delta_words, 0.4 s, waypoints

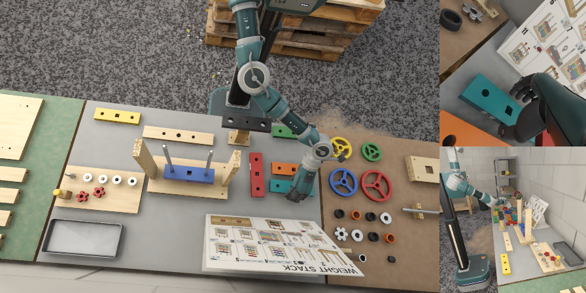R 387 905 170, -15 99 1, -9 0 -100, 58, tips 15 10 124, 21 83 125, 4 83 125, -13 84 122, -28 86 109. Base. Camera 933, 10 93 34, 99 -10 0

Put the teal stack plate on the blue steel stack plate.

R down 12 tipaway 0 close 1t500501500i500499500m500498500r500498500l500498500 B500500500
